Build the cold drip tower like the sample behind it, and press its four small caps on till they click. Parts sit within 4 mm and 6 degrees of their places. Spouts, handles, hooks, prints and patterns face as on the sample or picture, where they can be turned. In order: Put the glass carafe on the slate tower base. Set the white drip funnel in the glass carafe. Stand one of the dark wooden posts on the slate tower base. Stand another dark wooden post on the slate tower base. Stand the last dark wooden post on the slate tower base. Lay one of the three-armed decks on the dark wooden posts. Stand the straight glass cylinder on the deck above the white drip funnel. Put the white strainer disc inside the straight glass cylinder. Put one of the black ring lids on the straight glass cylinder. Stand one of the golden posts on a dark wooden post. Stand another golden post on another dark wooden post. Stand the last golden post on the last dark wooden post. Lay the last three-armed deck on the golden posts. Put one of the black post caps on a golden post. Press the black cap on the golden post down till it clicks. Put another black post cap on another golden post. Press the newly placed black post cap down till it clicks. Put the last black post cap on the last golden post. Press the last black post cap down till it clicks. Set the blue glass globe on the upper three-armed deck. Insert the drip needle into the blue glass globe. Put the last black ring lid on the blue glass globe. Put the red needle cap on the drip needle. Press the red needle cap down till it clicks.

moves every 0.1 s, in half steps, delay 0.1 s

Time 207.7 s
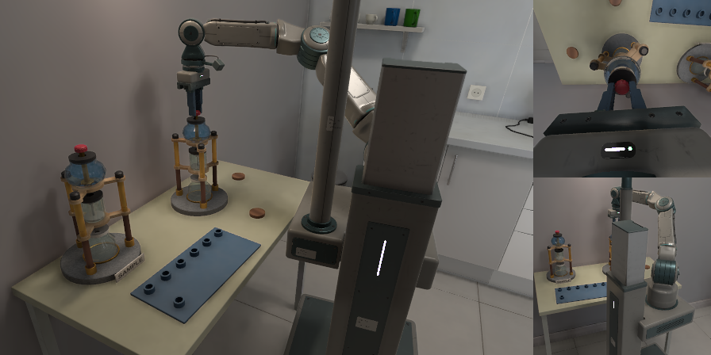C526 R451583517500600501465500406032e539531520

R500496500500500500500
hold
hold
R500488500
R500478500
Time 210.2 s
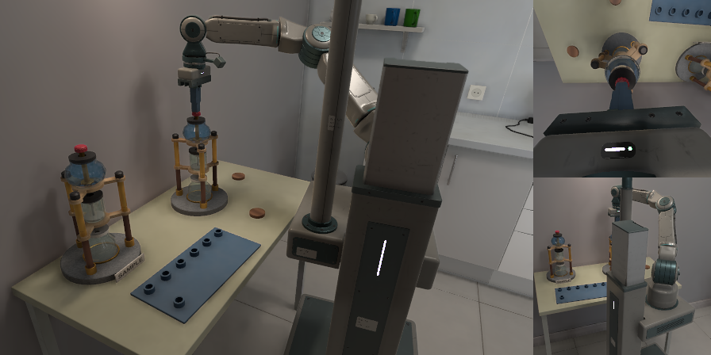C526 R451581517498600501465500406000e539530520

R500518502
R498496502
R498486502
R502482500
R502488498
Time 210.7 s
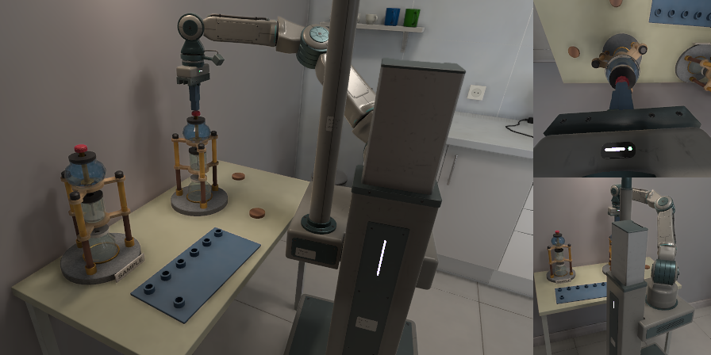C526 R451579517500600501465500406000e538530519

hold
hold
hold
R500488500
R502474500500500500540
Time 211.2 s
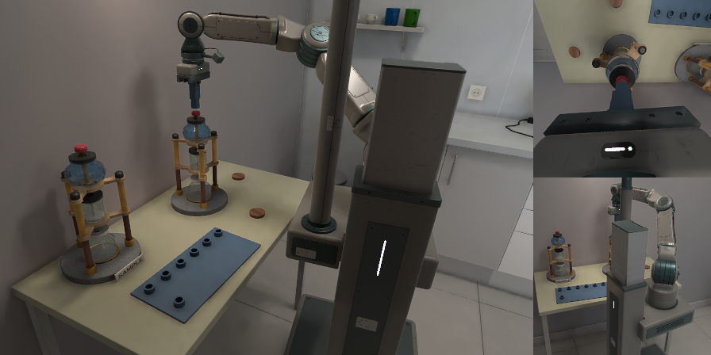C526 R451577517500600501465500406000e538529519

R506454498500500500540
R514442495500500500540
R539446484500500500540e532472496
R565458473e562460505
R584476468e582454506
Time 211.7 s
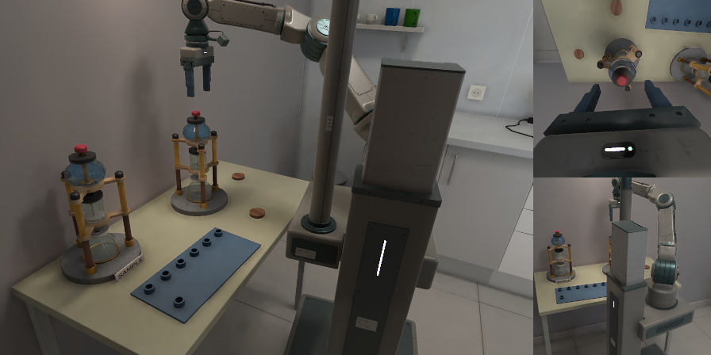C526 R459565514499600501465500406080e545522517

R584490466
R570498472
R553498479
R535500486
R520500491
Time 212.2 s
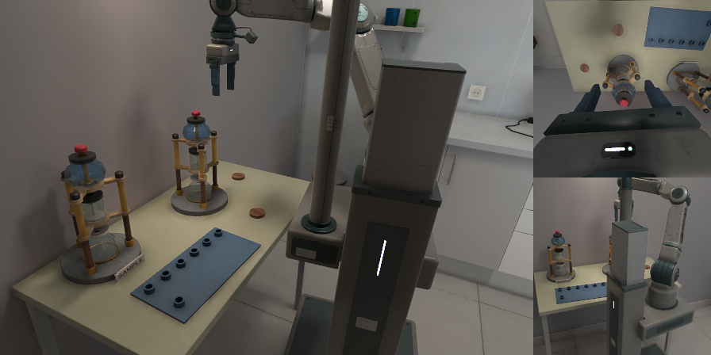C526 R475563507499600501465500406080e563513516

R508500496
hold
hold
hold
hold
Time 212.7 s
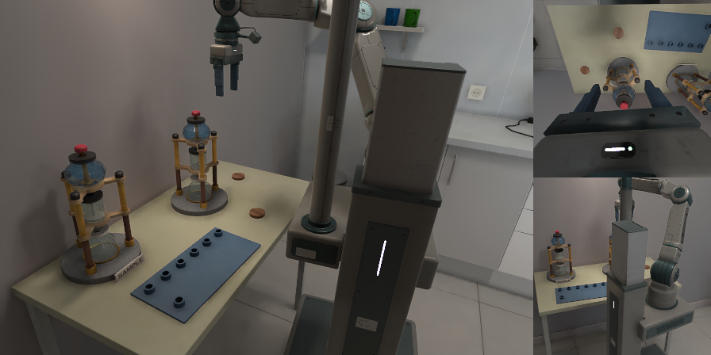C526 R476563507499600500465500406080e564513515

hold
hold
hold
hold
hold
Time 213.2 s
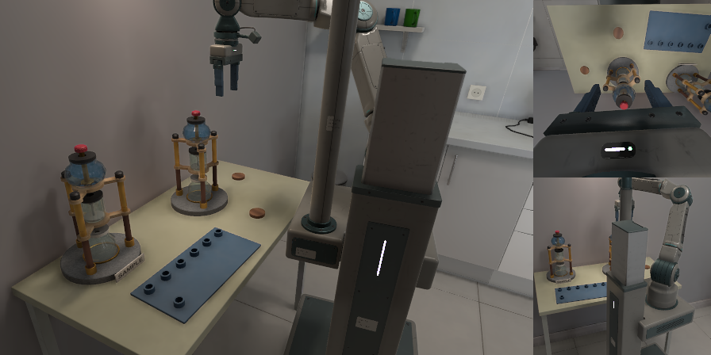C526 R476563507499600500465500406080e564513515

hold
hold
hold
hold
hold
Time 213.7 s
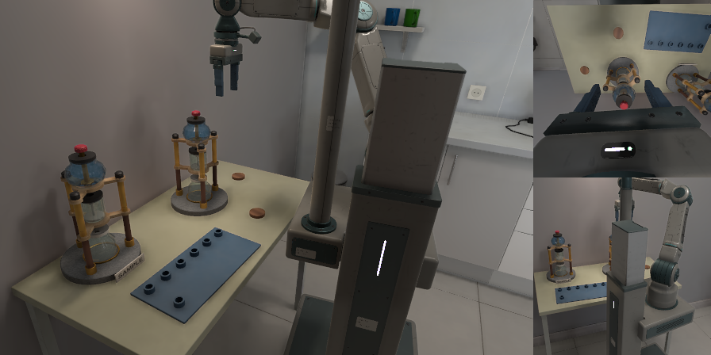C526 R476563507499600500465500406080e564513515

done
